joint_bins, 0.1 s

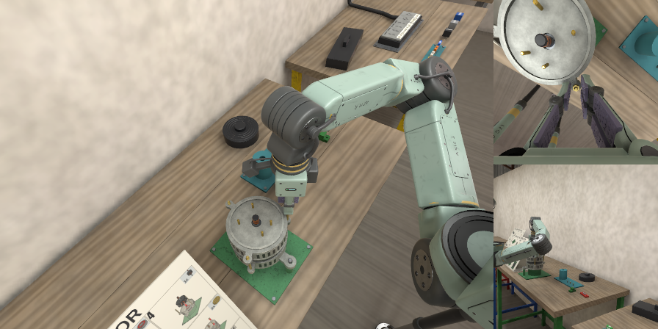R joints 46 107 -56 125 -55 105 41, 514 121 182, 0 0 -100, 75 -66 0, 16. Torso joints 618. Base. Camera 311 326 700, 53 -31 -79, -61 -79 -10

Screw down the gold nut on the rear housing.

129 129 128 128 129 127 126 35 128 128 128 128
